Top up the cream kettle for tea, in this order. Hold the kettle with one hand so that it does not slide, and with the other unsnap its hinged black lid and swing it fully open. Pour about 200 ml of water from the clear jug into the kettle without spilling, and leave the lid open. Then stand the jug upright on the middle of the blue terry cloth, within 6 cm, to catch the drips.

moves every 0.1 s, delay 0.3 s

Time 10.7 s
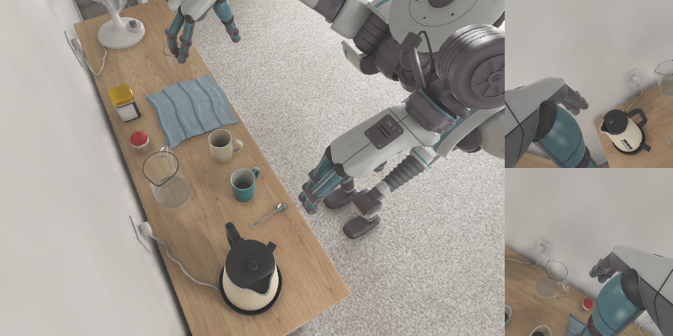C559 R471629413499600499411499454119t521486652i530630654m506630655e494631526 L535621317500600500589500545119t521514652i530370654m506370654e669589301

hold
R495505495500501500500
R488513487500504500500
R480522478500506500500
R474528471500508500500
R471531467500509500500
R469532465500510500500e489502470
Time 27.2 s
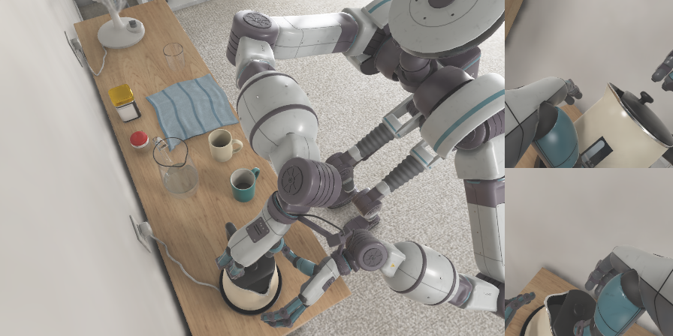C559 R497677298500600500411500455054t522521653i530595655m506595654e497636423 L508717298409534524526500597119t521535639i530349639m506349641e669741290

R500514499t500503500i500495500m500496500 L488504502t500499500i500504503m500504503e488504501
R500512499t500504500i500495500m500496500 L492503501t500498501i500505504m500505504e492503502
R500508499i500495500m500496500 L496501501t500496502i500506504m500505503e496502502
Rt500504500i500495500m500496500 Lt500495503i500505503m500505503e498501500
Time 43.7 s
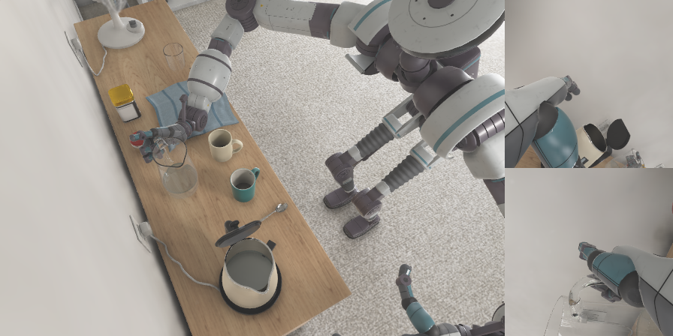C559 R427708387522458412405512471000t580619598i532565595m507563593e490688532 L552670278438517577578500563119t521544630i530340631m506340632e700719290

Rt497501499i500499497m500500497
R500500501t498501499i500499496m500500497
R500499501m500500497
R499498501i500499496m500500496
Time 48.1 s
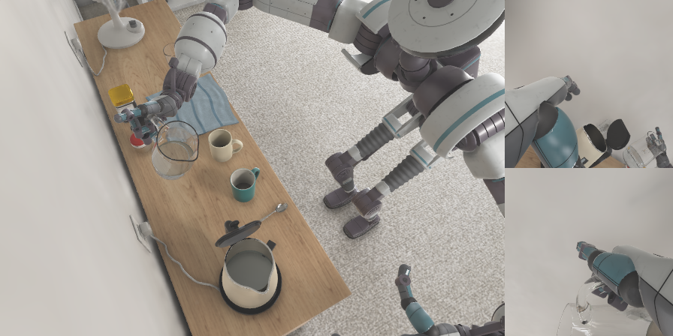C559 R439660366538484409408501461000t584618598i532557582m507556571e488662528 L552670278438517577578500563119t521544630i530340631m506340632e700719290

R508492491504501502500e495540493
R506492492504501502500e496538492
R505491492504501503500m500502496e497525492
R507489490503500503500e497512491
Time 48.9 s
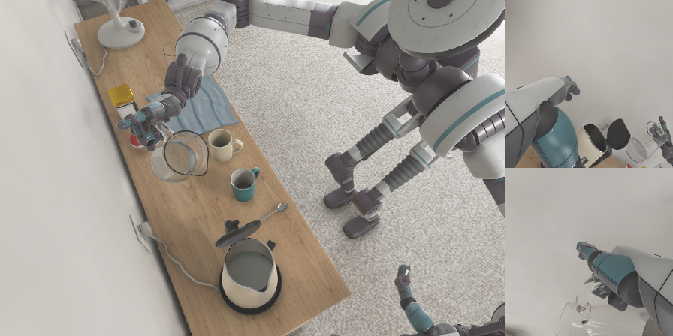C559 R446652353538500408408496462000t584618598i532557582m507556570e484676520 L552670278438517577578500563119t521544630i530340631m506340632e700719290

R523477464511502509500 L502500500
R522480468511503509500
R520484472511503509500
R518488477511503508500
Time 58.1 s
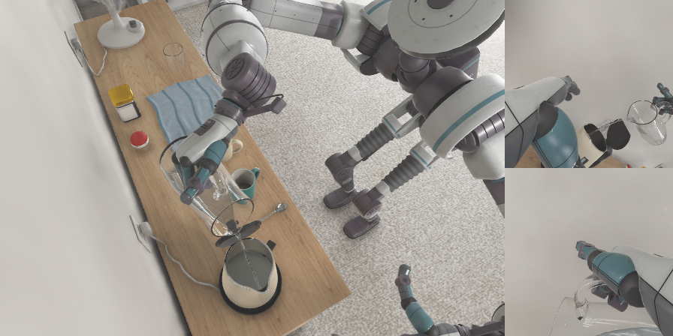C559 R474640316501573432415465461000t586617598i532556580m506555571e481640475 L552670278438517577578500563119t521544630i530340631m506340632e700719290

Re501494502
Re501494502
Re501494502
Re501494502
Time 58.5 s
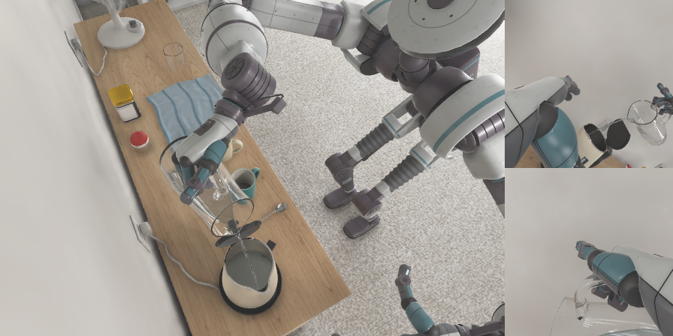C559 R474640316501573432415465461000t586617598i532556580m506555571e481640475 L552670278438517577578500563119t521544630i530340631m506340632e700719290

Re502494501
R502497500504500502500e502492501
Re502492500
R503498500505500502500e502493498
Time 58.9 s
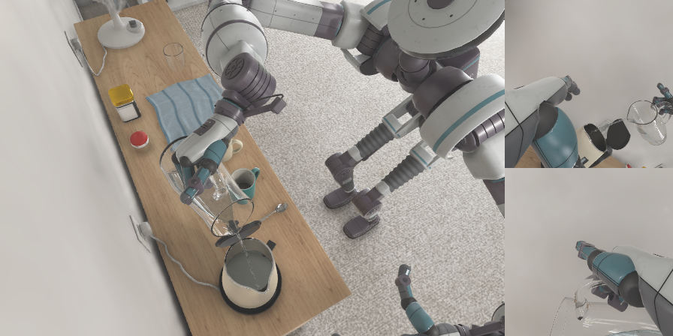C559 R474640316501573432415465461000t586617598i532556580m506555571e481640475 L552670278438517577578500563119t521544630i530340631m506340632e700719290

R503498500505500502500e502493499
R502498499505500502500e503490499
R502497500505500502500e503490498
R503497500505500502500e502493498
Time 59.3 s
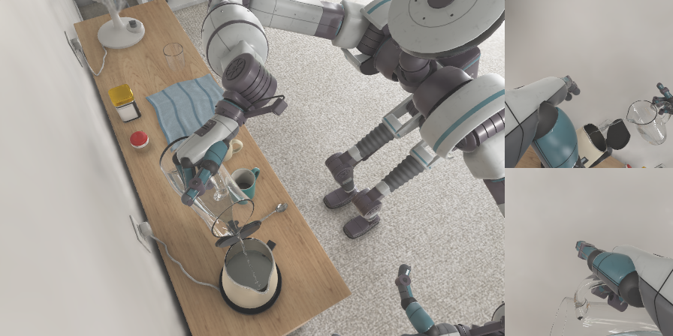C559 R475641316501574433416464460000t586617598i532556580m506555571e481640474 L552670278438517577578500563119t521544630i530340631m506340632e700719290

R503497500505500502500e502493499
R502498500505500502500e502493499
R502498500e502493500
Re502493500
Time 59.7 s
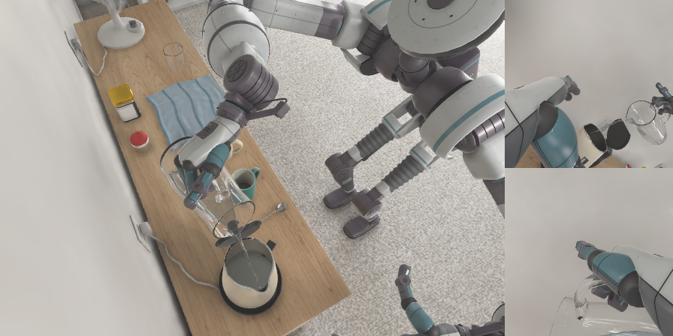C559 R475641315500576435416464459000t586617598i532556580m506555571e481639473 L552670278438517577578500563119t521544630i530340631m506340632e700719290

Re502493501
Re502494501
Re502494501
Re502494501
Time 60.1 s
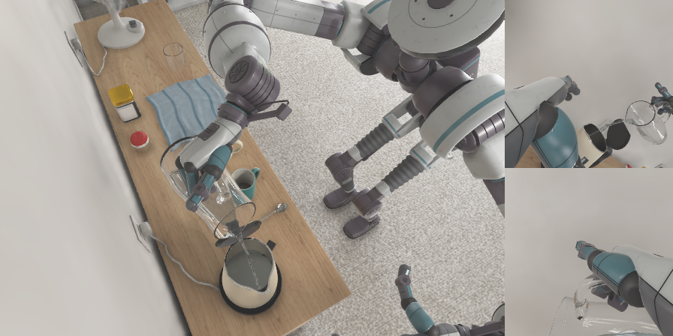C559 R476642315499577436417464458000t586617598i532556580m506555571e482638472 L552670278438517577578500563119t521544630i530340631m506340632e700719290

Re502494501
Re502494501
Re501495502
R501497502502500500500e501496502
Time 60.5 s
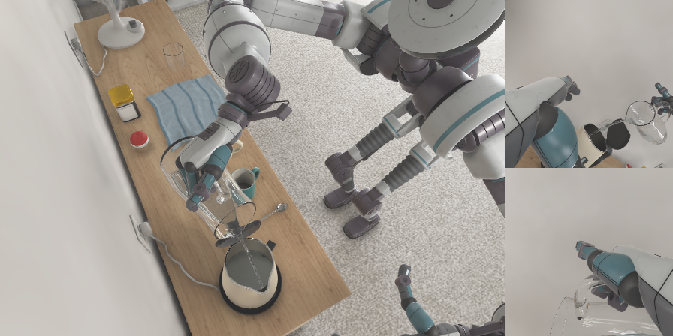C559 R476642315499577436417464458000t586617598i532556580m506555571e482638472 L552670278438517577578500563119t521544630i530340631m506340632e700719290

R500498503501500499500e500499504
R499499503499500498500e498505507
R498500504498500497500e498506507
R498501505497500497500e498507509
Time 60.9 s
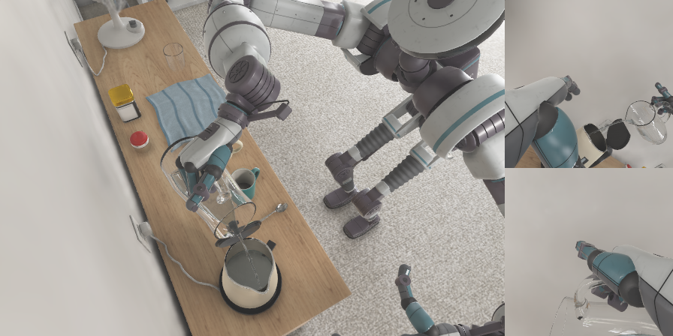C559 R476642315499576435417464458000t586617598i532556580m506555571e482638473 L552670278438517577578500563119t521544630i530340631m506340632e700719290

R498501505496500496500e497511509
R499500504496500496500e497511509
R499500504496500496500e498508508
R498502505496500496500e498509509
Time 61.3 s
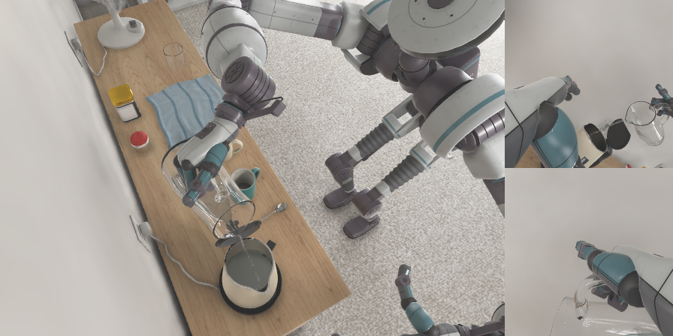C559 R475643316503572431415465460000t586617598i532556580m506555571e480643475 L552670278438517577578500563119t521544630i530340631m506340632e700719290

R497501506496500495500e497513511
R495501509495500494500e497513514
R490499515493500493500e498516521
R486500521492501493500e498522525
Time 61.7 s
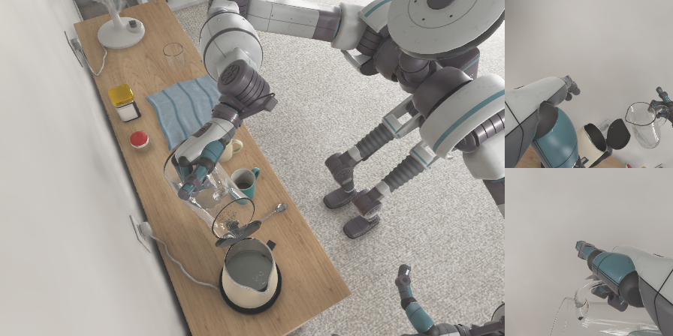C559 R474644317508564424413468464000t586617598i532556580m506555571e479649479 L552670278438517577578500563119t521544630i530340631m506340632e700719289

R489495516494500495500e500511519
R496499508e500503511
Re500496503
Re500496500 L502501499
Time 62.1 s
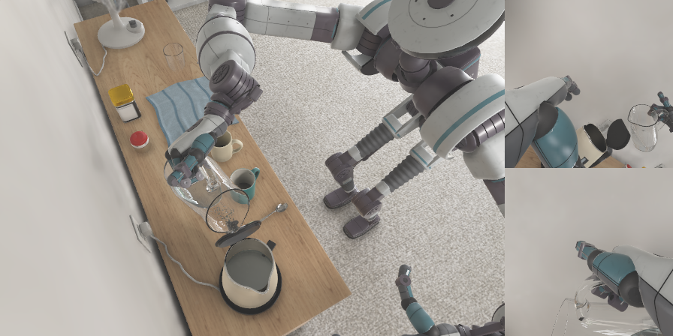C559 R470644322514552416409472468000t586617598i532556580m506555570e478658486 L552670278438517577578500563119t521544630i530340631m506340632e700719290

Re501492501
Re501491501
Re501494502
Re500495502
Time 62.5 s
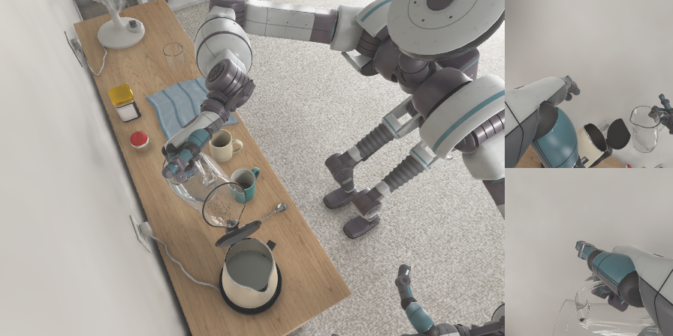C559 R469644323515549414409474468000t586617598i532556580m507555570e477661488 L552670278438517577578500563119t521544630i530340631m506340632e700719289

Re501494502
Re501494501
R502497501502500500500e500496501
Re501495501
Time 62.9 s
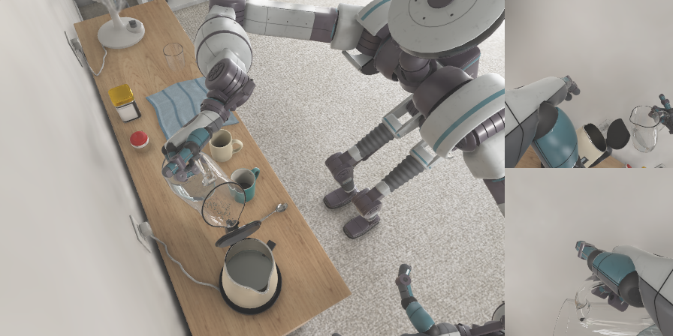C559 R469644324515549414409474468000t586617598i532556580m507556570e478660488 L552670278438517577578500563119t521544630i530340631m506340632e700719290

Re500493501
Re501491500
Re500497500
Re501491500
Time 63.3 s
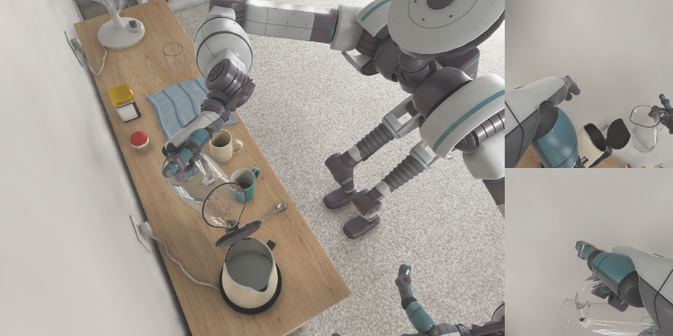C559 R469645323516549414409474468000t586617598i532556580m506555570e478661488 L552670278438517577578500563119t521544630i530340631m506340632e700719290

Re500495501
Re501493501
R497498506501501499500
R488493518494501495500
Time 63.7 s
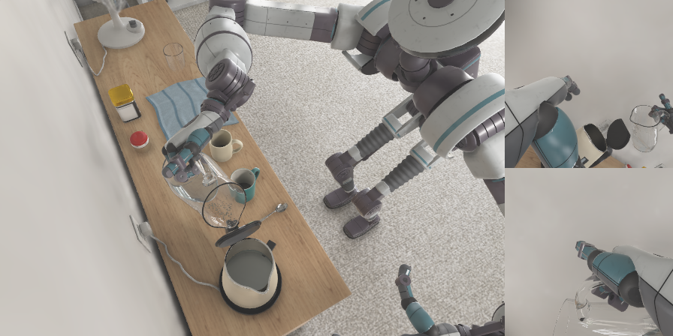C559 R469644323516549414409474468000t586617598i532556580m507556570e478661488 L552670278438517577578500563119t521544630i530340631m506340632e700719290

R479500532490501491500
R476498540487501490500
R480498544487502491500 L499499501
R485499547488504493500m501502496e510532542
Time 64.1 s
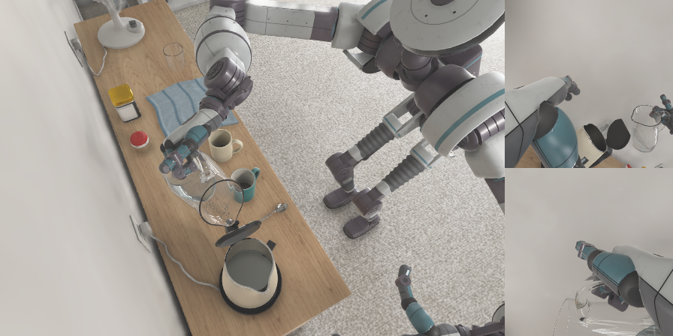C559 R467643326516545412408476470000t586617598i532556580m507555570e478663491 L552671278438517577578500563119t521544630i530340631m506340632e700718290

R489501551489505494500e514532546
R490503554490506494500e517530547
R490503556490507495500e519527545 L501499501
R491504555490507495500e521526544
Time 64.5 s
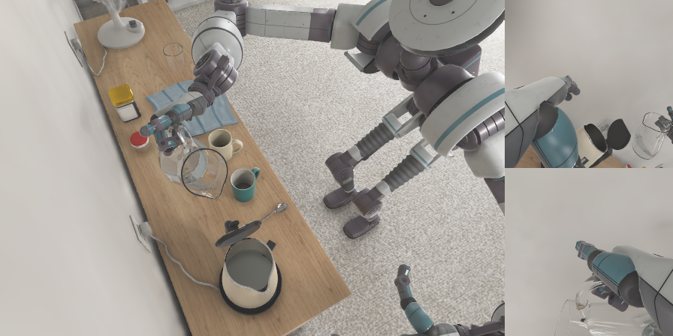C559 R458643343518523404404483478000t586617598i532556580m507556570e481678507 L552670278438517577578500563119t521544630i530340631m506340632e700718290

R492503554490507495500e524524545
R492503554490507495500e526522543
R492503552490507495500e526518539
R493503544491506496500e523515532
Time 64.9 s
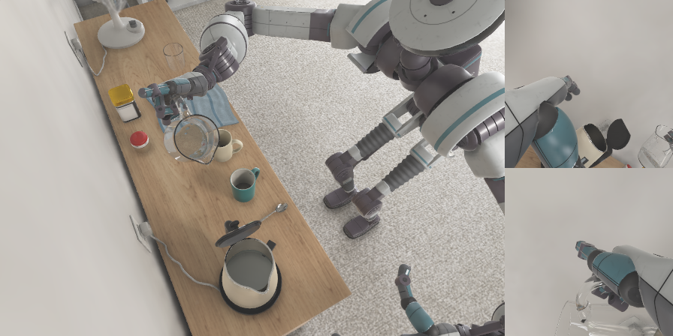C559 R453644366509506401401488490000t586617598i532556580m507555569e489692526 L552670278438517577578500563119t521544630i530340631m506340632e700719290

R494501537493505496500e520518523
R495501533493504496500i501502495e520529515
R494502535493505496500e522538511
R494502536492505496500
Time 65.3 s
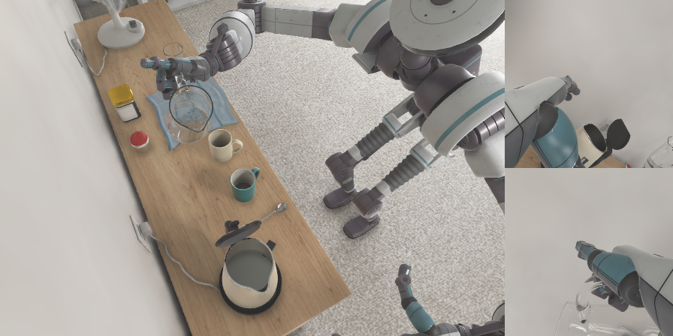C559 R449645388499490401400493502000t586617598i532556580m507555569e499701542 L552670278438517577578500563119t521544630i530340631m506340632e700718290

R494502539492505496500e525539508
R493501543491506495500e528544504
R492504546490507494500e531547502
R491507548489506495500e534549498
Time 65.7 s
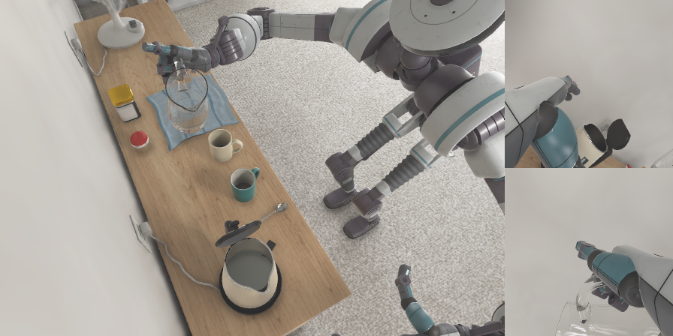C559 R445647403492480402400499509000t586617598i531556580m507555569e509713548 L552670278438517577578500563119t521544630i530340631m506340632e700718290

R490512549490505496500e537555491
R489518548491504496500m500503496e539554488
R489524546493503497500e540548488
R489529544494501497500e541542491
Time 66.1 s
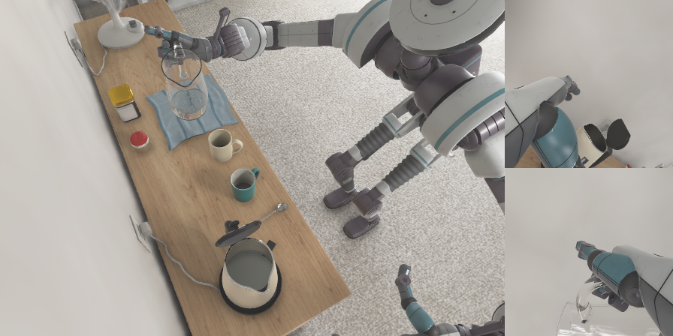C559 R442648423482468407402506517000t586617598i531556580m507555569e522731549 L552670278438517577578500563119t521544630i530340631m506340632e700718290

R489532543494500498500e540531499
R489533543494500498500e537514513
R488533544494501498500e535500526
R488531544494500498500e531489532
